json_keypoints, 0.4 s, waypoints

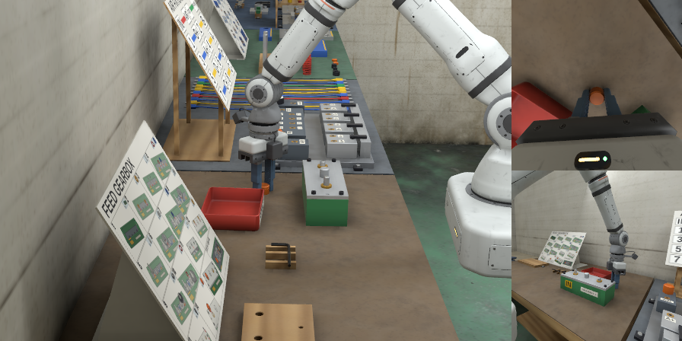R 568 -132 14, 0 0 -100, -64 -77 0, 27. Base. Camera 408 1660 672, 9 -94 -33, -99 -10 1
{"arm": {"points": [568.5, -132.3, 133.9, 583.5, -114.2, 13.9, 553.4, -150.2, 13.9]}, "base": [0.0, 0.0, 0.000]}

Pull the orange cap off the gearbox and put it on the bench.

{"arm": {"points": [568.6, -131.3, 133.7, 587.0, -109.0, 13.7, 550.0, -153.4, 13.7]}, "base": [-0.2, 0.0, 0.000]}
